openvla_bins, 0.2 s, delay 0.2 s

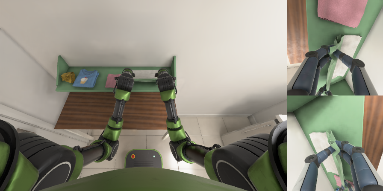R 110 -112 773, -5 7 100, -12 99 -8, 0, tips 0 -6 145, 12 6 147, -12 5 148. L -89 -112 773, 5 8 100, -11 -99 8, 0, tips 0 4 145, 12 -8 148, -12 -5 148. Base. Camera 1833, 0 -52 -85

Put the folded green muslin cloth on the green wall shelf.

128 134 130 135 128 128 0 128 128 128 128 128 128 128 128 128 128 134 130 134 128 128 0 128 128 128 128 128 128 128 128 128 128 128 128
